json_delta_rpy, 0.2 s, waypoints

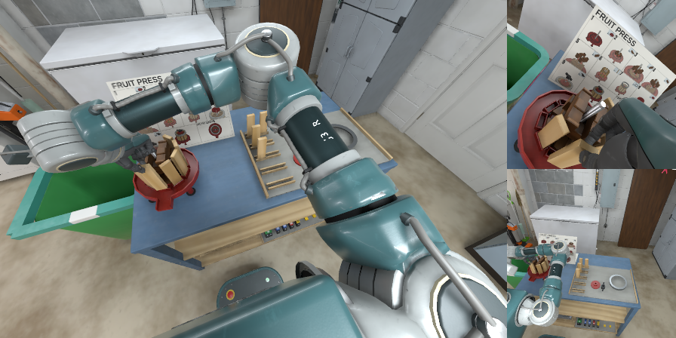R 478 181 215, 0 -1 -100, 99 -13 0, 0, tips 15 36 124, 16 57 125, 7 45 63, -10 43 56, -22 42 51. Base. Head -18 55. Camera 123 -23 591, 54 -18 -82, -32 -95 0

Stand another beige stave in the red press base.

{"arm": {"position": {"x": -0.2, "y": 0.3, "z": 0.1}, "rotation": {"roll": 0.0, "pitch": 0.0, "yaw": 0.1}, "thumb": {"thumb_x": 4.8, "thumb_y": 25.0, "thumb_z": -10.0}, "index": {"index_x": 5.0, "index_y": -24.1, "index_z": -11.0}, "middle": {"middle_x": -0.1, "middle_y": 0.1, "middle_z": 0.5}, "ring": {"ring_x": -0.2, "ring_y": 0.3, "ring_z": -0.4}, "little": {"little_x": 0.6, "little_y": -0.7, "little_z": 0.1}}, "head": {"pan": 0.1, "tilt": 0.0}}
